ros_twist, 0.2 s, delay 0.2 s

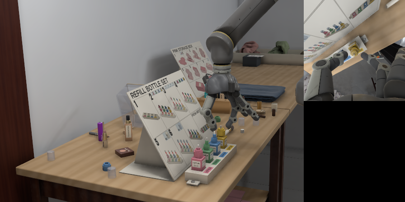R 382 272 114, 0 0 -100, -61 -79 -1, 38, tips 0 -32 176, 30 124 158, 0 30 178, -30 123 159. Base. Camera -64 1630 543, 45 -86 -24, -89 -46 -3

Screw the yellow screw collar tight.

twist: {linear: {x: 0.001, y: 0.001, z: -0.044}, angular: {x: -0.01, y: 0.00, z: 1.72}}
gripper: {position: 0.035}
thumb: {thumb_x: 0.000, thumb_y: 0.011, thumb_z: 0.000}
index: {index_x: 0.000, index_y: 0.000, index_z: 0.000}
middle: {middle_x: 0.000, middle_y: -0.019, middle_z: 0.000}
ring: {ring_x: 0.000, ring_y: 0.000, ring_z: 0.000}
cmd_vel: {linear: {x: 0.000, y: 0.000}, angular: {z: 0.00}}
